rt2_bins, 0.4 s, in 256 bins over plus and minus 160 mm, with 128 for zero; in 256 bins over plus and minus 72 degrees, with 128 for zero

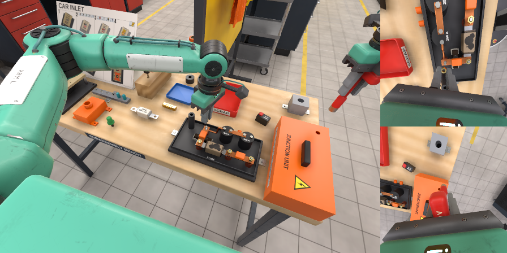R 642 -257 216, 0 0 -100, 37 -93 0, 21. L 535 106 90, 0 1 -100, -94 34 1, 12. Base. Camera 130 24 539, 60 21 -77, 32 -95 0

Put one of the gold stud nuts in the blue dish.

0 128 128 128 128 128 128 255 180 180 144 128 128 118 254 128 128 128
